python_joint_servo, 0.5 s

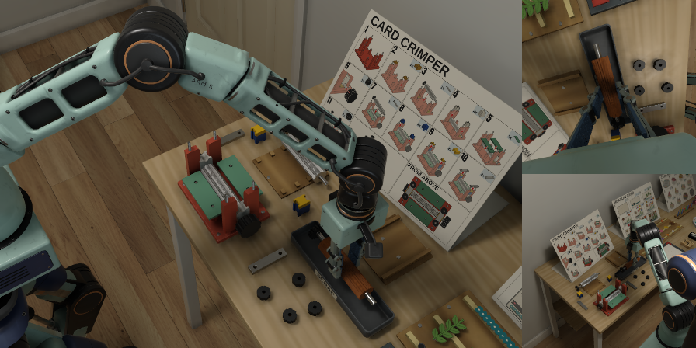R joints 22 56 -21 74 22 54 45, 538 -343 69, 1 0 -100, -100 3 -1, 30. Torso joints 376. Base. Camera 63 -766 1104, 35 51 -78, 83 -56 1
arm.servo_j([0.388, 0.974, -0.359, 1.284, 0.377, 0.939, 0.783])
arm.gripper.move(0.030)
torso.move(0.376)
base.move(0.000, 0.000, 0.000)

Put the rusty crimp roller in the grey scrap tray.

arm.servo_j([0.386, 0.979, -0.352, 1.305, 0.379, 0.912, 0.772])
arm.gripper.move(0.001)
